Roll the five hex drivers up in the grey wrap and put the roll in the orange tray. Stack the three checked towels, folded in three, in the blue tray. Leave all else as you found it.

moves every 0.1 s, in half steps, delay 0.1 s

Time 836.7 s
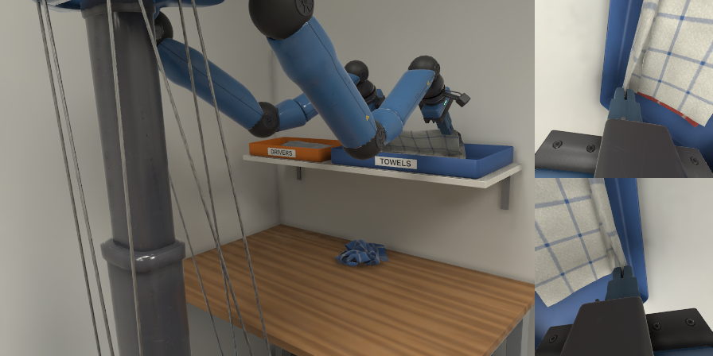C511 R631540589545577546554436555002e555529512 L593539626544577546446563445002e499521570

R473530471497500503500 L473530471497500503500
R473530471497500503500 L473530471495500505500
R474528473495500505500 L474528473
R474528475 L474528473497500503500
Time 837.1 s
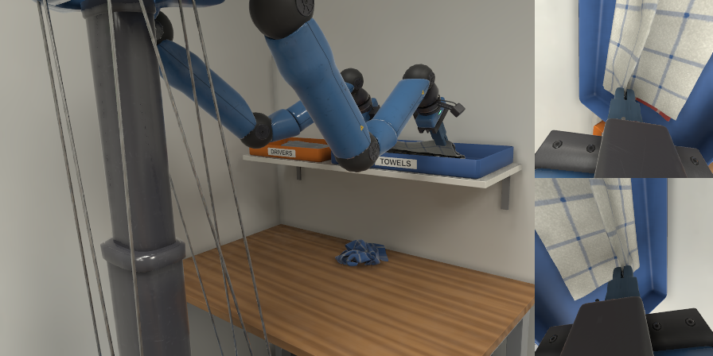C511 R625546583543579543556439557002e551535507 L587546620542580543444560443002e494527567

R476526477497500503500 L476528475497500503500
R481522480497500503500 L482522482497500503500
R487516487 L487516487497500503500
R494508493498500502500
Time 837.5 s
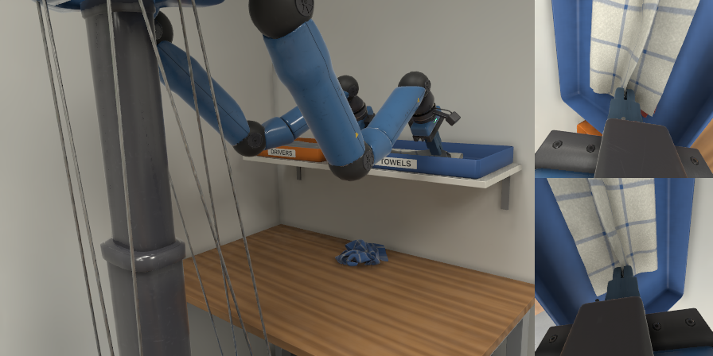C511 R620552578541581542557442558002e547539503 L582552615540582541443558442002e489532564

L498502498
R500500500
hold
hold
R495500495 L495500497
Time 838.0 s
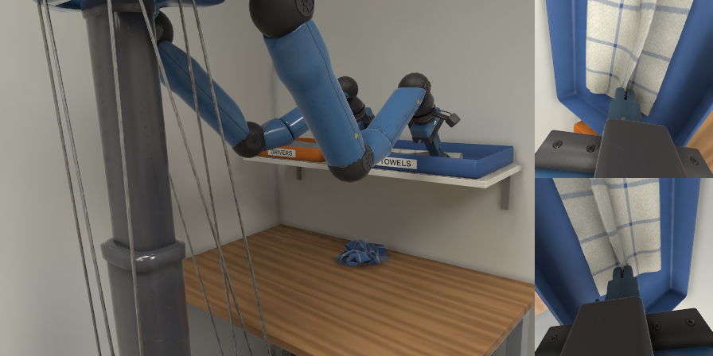C511 R620553578540582541558443558002e546539502 L582552615540582541443557441002e489533564

R492500492 L492500493
R492502492 L492502492
R492504493 L492502492
R492504493 L492504492
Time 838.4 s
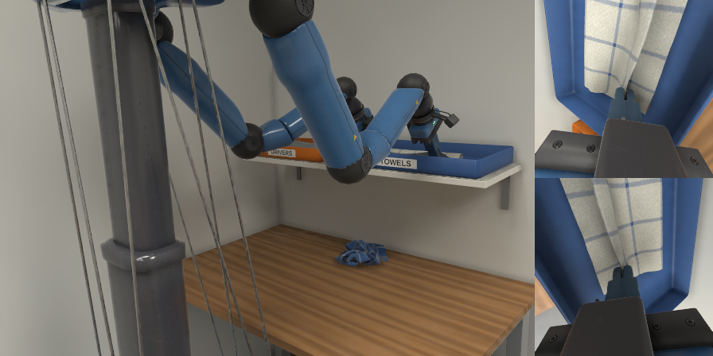C511 R619553577540582541558443558002e545540501 L581553614540582541443557441002e488534563

R492502492 L494504491
R492504492 L494504491
R494506493 L494504493
R494506493 L494506493
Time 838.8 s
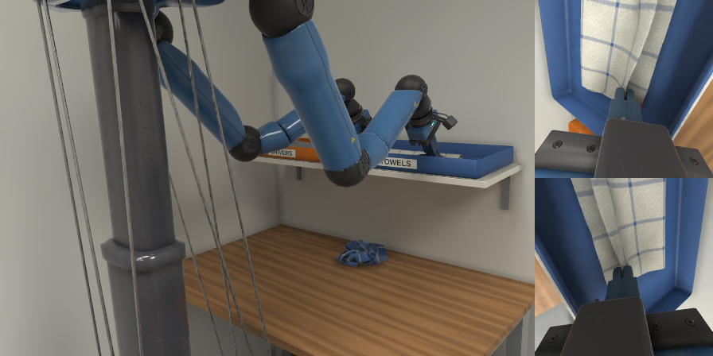C511 R617554575540582541558443558002e543542500 L579554612540582541443557441002e486535562

R495506495 L494508493
R495508495 L495510495
R495508495 L495508497
R497508497 L495506497
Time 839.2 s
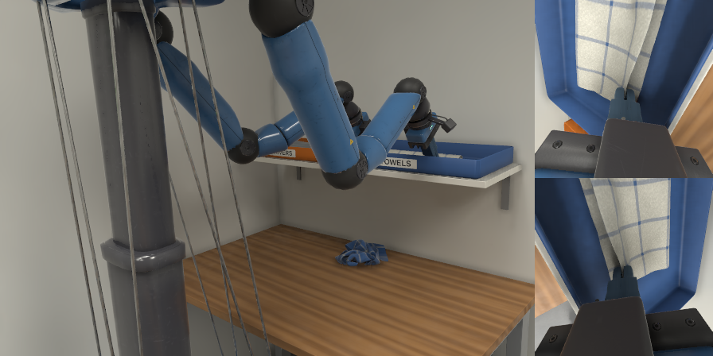C511 R616555574540582541558442558002e542543498 L578556611540582541443557441002e485537561

R498504498 L498504498
hold
hold
R502498502498500500512 L500498500498500502512
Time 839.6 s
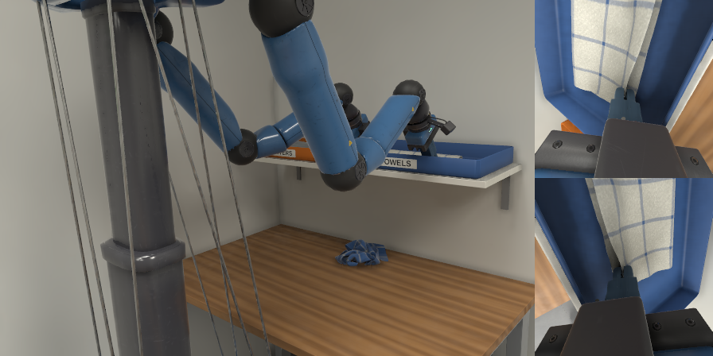C511 R615557573540582541558443558002e542543498 L578557610540582541443557441002e484537561

R502496502498500502513 L502494502498500502513
R500492500 L500492500
R497488497 L497490497
R492478492 L492478492
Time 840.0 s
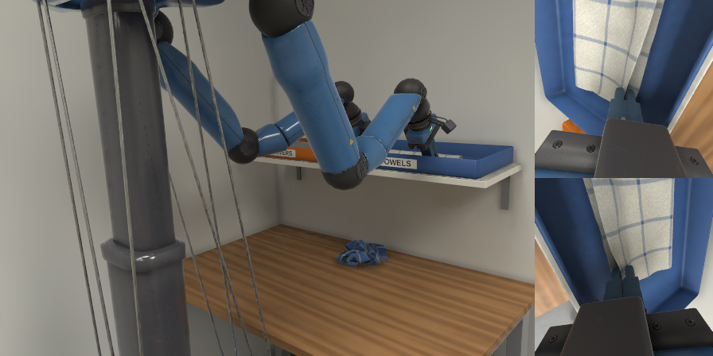C511 R616556573539583541558444559013e542543498 L578556611539583540442556441009e485537561

R487466487500500500504 L487464487500500500504
R482458482500500498500 L482458482
R478452474502500498504 L475454479502500500504
R474452465502500498500 L467452472503500497500
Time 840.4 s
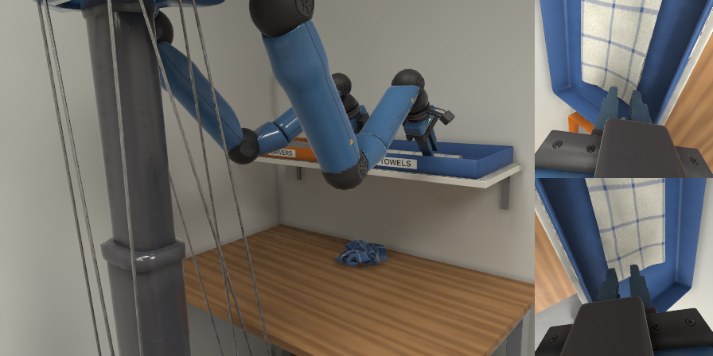C511 R613549571540582541558443559019e542543498 L575549608539583540442556441019e485537560

R470454457503500497503 L460454468503500497503
R463472455 L451472466
R457490454 L445490465
R452500451 L435500465500500500500
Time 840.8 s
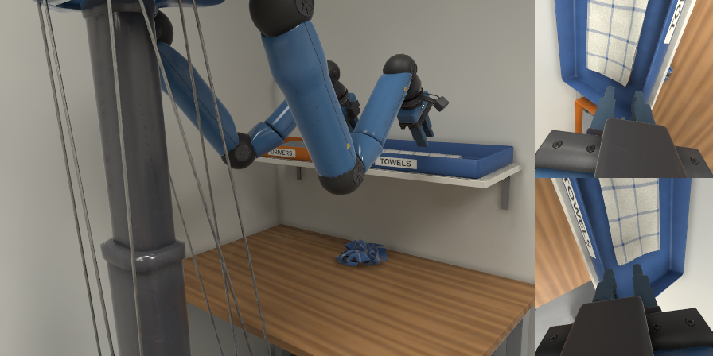C511 R606540562541581542557441557026e539545494 L566540601541581542443559442026e481540557

R448504450500500500504 L429504466500500500504
R454506457 L439506473
R466506467 L453506480
R484504483 L476504491
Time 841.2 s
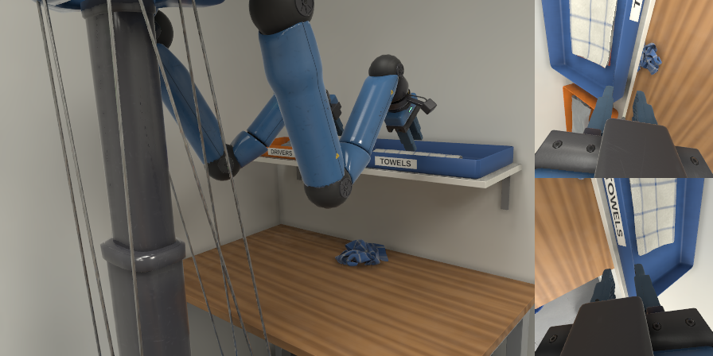C511 R595541552541580543557441557030e531550486 L552541594541581542443559442030e470546553

R497502497
L502502502
hold
hold
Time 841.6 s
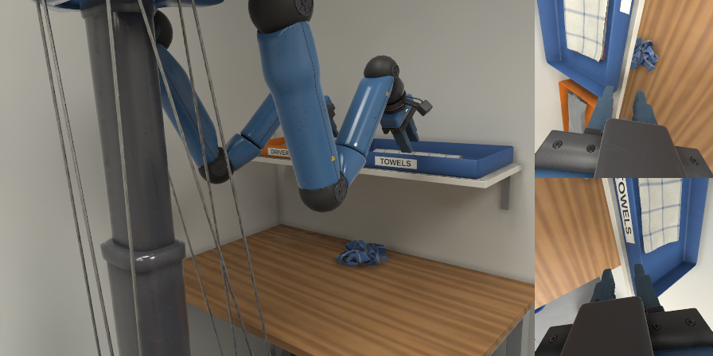C511 R593541549541581542557441557030e529550485 L549541593541581542443559442030e468547552

hold
R495498497 L498498498
L498498498
hold
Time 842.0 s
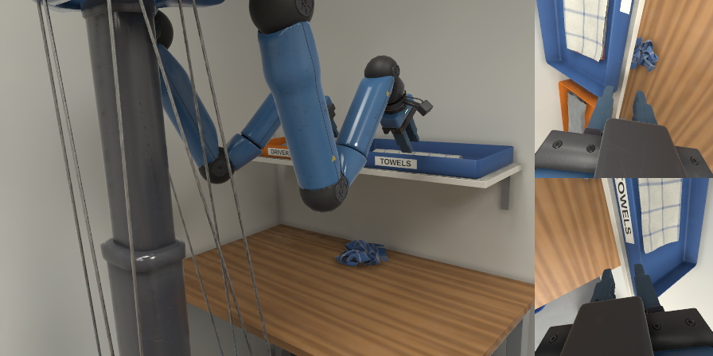C511 R593541549541581542557441557030e529551485 L549541593541581542443559442030e468547552

hold
L500500500
hold
R493502497 L494504501498496498500
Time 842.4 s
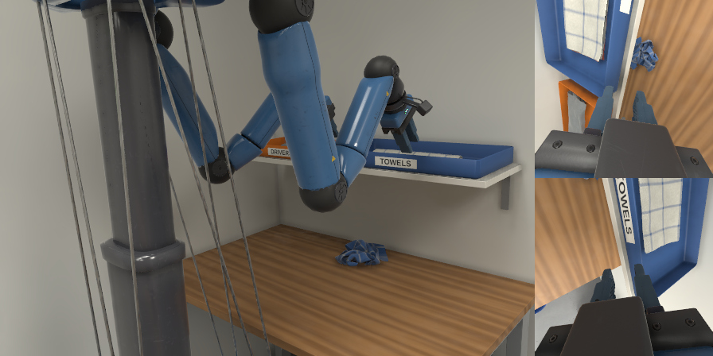C511 R593541549541581542557441557030e529551484 L549541593541581542443559442030e468547552

R487510495502500502500 L485514507495490495500
R476520491505500505503 L474524514492482490500
R469528488506500509500 L467534517487474487500
R465532489508502508505 L464538520485472487500
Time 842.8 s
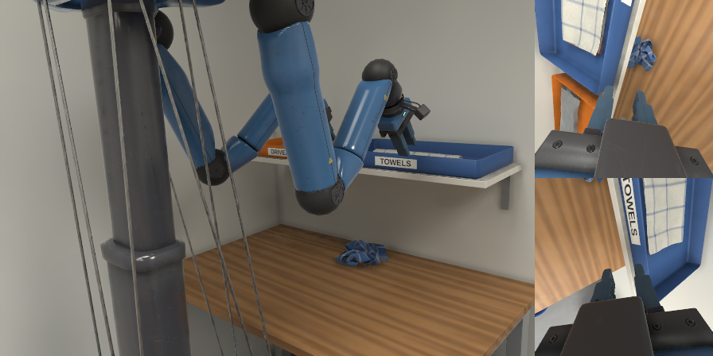C511 R590544548540581544558441556030e526552481 L546544595541581542450558436030e464549552

R467532491508502508500 L464538524485470487500
R472530492508500508506 L467538526484470485500
R476528495508500508500 L469536525484472485500
R477528497506502509500 L469536527485470487500
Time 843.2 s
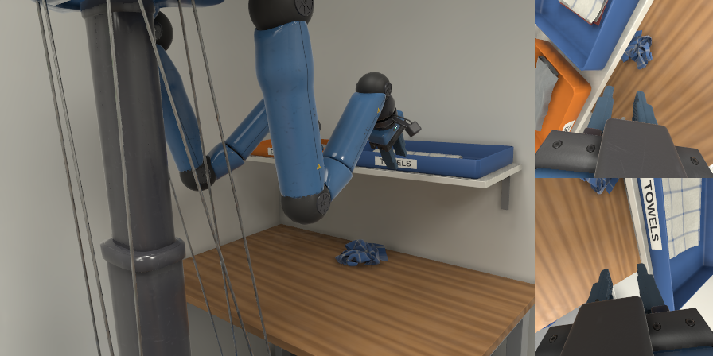C511 R583551546535580548562442552037e519553474 L538553600540582541473553420030e455551551

R479528496506504509500 L471534527485470487500
R481528498506502509503 L472532529485470487500
R481526498506502509500 L473532528485470487500
R481524498506504509500 L473532528485470487500
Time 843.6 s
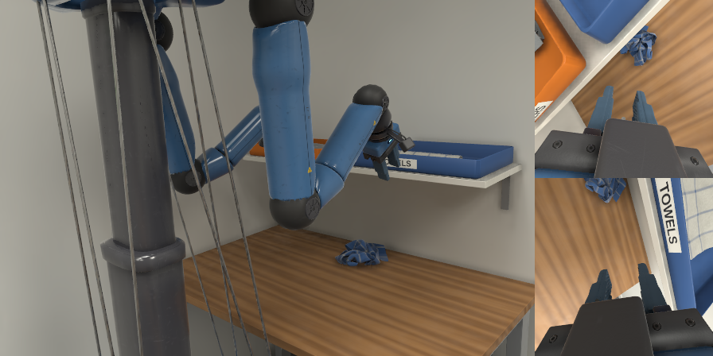C511 R578557546530580552567443548040e513554468 L532561606539583540498544410030e448553550

R483524498506504509500 L475532528485470487500
R485524499508502508503 L478530529487470487500
R488522501508502508500 L478528529487470487500
R490518502506502509500 L479524527487474488500
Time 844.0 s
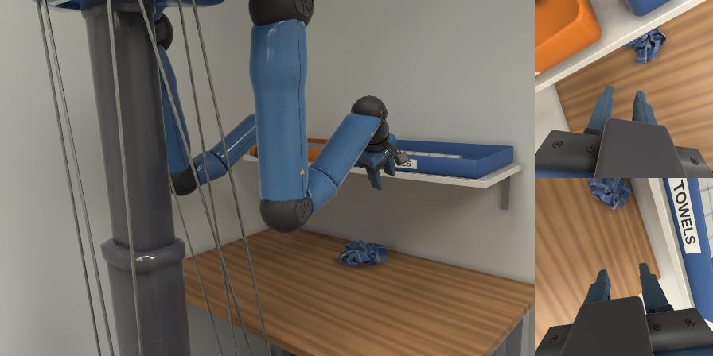C511 R575563546526579555572446544043e509554464 L526568613539583540523533408030e444553549

R494514501504502507500 L486518521490480492500
R497508503 L493510514493488495500
L497504507
R500500500 L500500500500498500500
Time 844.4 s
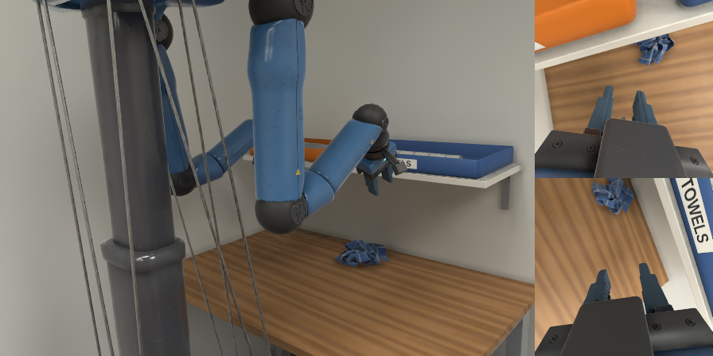C511 R573566546523578558575448541043e507554462 L523572618538584538540523411030e443553549

hold
hold
hold
R500500500
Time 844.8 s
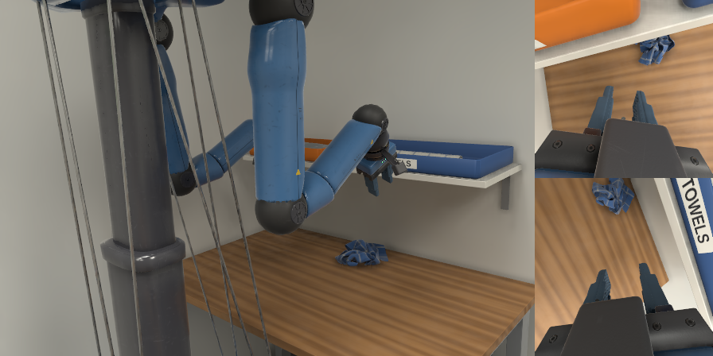C511 R573566546523578558575448541043e507554462 L523572618538584539540523411030e443553549

L500500502
R502500500
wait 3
R500502500 L500502500
R500510500e500512500 L500512500e500512500
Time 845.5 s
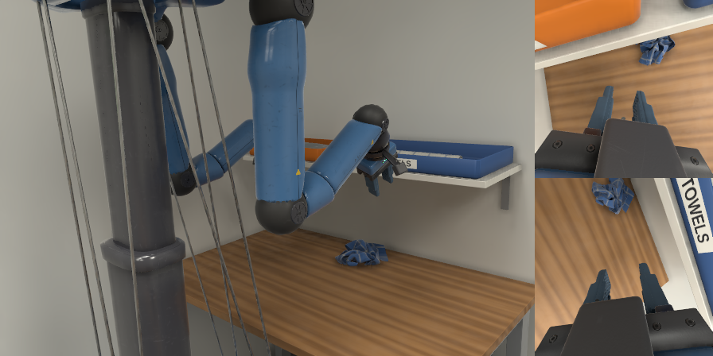C511 R573566546523578558575448541043e507554462 L523572618538584539540523411030e443553549

R500524500e500526500 L500524500e500526500
R500534500e500536500 L500534500e500536500
R500542500e500540498 L500542500e498540498
R500552500e497540497 L500550500e497542497
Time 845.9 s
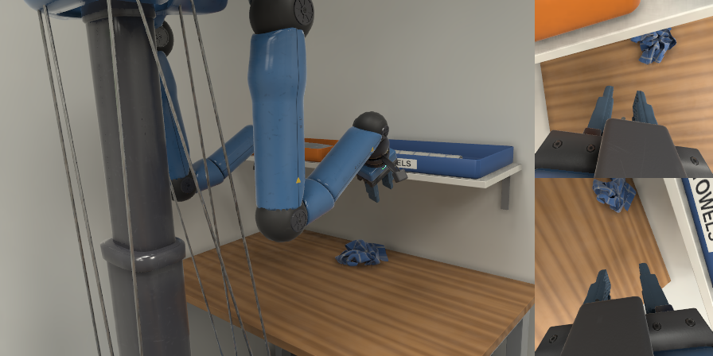C511 R573571546523578558575448541043e507559462 L523577618538584539540523411030e443558549

R500546500e498540498 L500546500e498540498
R498538500e500540500 L500540500e500540500
R498538500e500540500 L500538500e500540500
R500540500e500540500 L500538500e500540500
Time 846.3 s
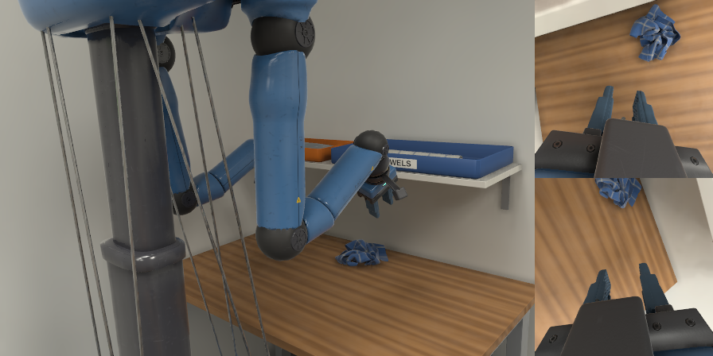C511 R573582546523578558575448541043e507568462 L523588618538584539540523411030e443567549

R500540500e500540500 L500540500e500540500
R500540500e500540500 L500540500e500540498
R500540500e500540500 L500540498e500540498
R500538500e500540500 L500538498e500540500
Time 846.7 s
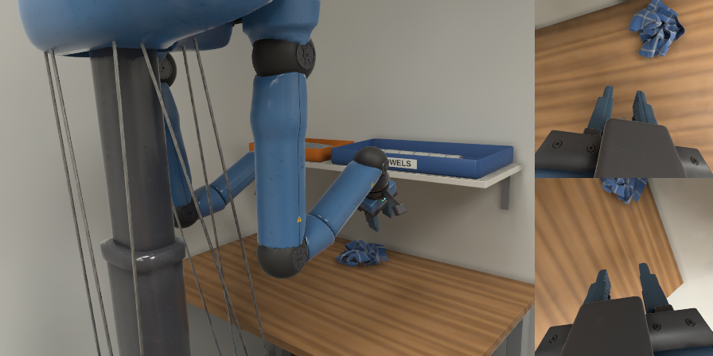C511 R573592546523578558575448541043e506579462 L523598618538584539540523411030e443579549

R500536500e500540500 L500536500e500540500
R500538500e500540500 L500538500e500540500
R500540500e500540500 L500540500e500540500
R500538500e500540500 L500538500e500540500
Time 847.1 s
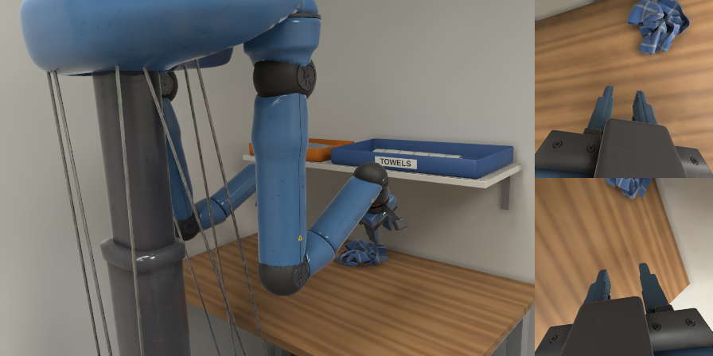C511 R573600546523578558575448541043e507585462 L523606618538584539540523411030e443585549

R500536498e500540500 L500536500e500540500
R500530498e503540503 L500530500e502540502
R500518500e505532503 L500518500e503532503
R500506500
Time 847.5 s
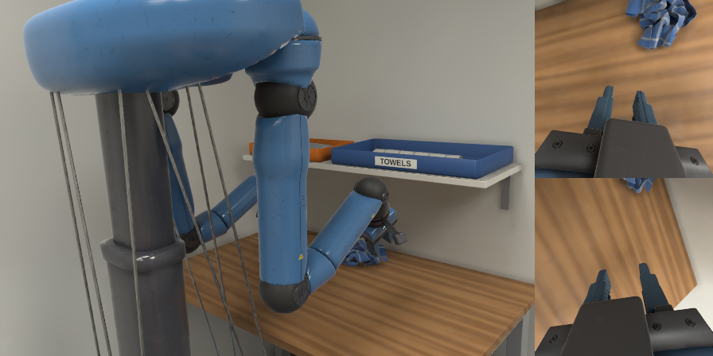C511 R573608546523578558575448541043e507594462 L523614618538584539540523411030e443594549

hold
hold
R500502500
hold
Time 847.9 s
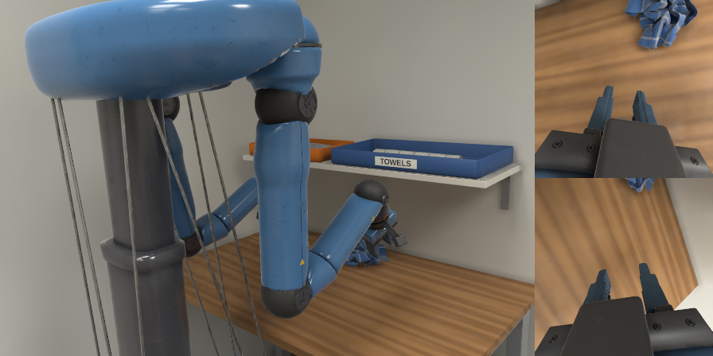C511 R573608546523578558575448541043e507596462 L523615618538584539540523411030e443596549

L500502502500502500500
L504504507504508499500
L507506515510514500500
L511510522514522499500
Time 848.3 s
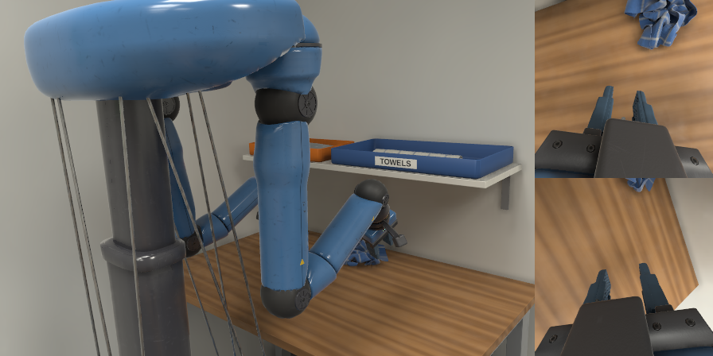C511 R573609546523578558575448541043e507596463 L524615619539583539538524411030e443596549

L517514529516530500500
L521516530518530500500
L523514530520530500497
L522516528518530500500
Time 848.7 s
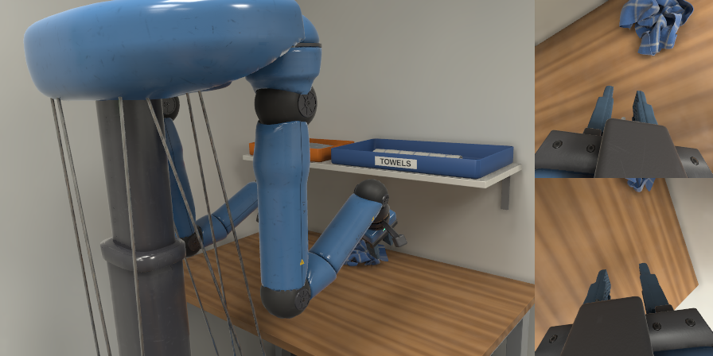C511 R573609546523578558575448541043e507596463 L527618625547579540519535408030e443596550

L524516527518530498500
L524516527518532498500
L524516525518532500500
L526518525520530500500
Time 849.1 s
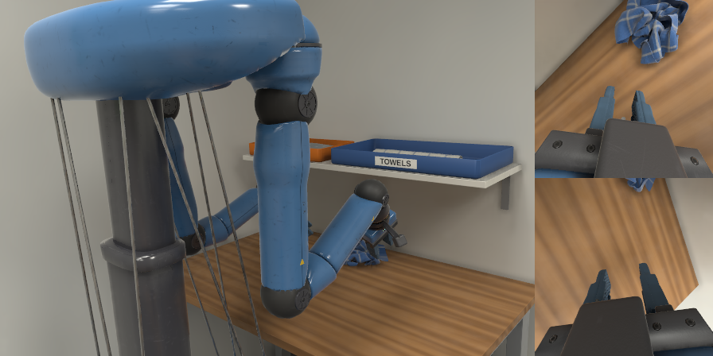C511 R573609546523578558575448541043e507596463 L533622631557572538498548412027e445595552

L528520525520530500500
L528518525518530500500
L528518525518530500500
L530518524518530500500
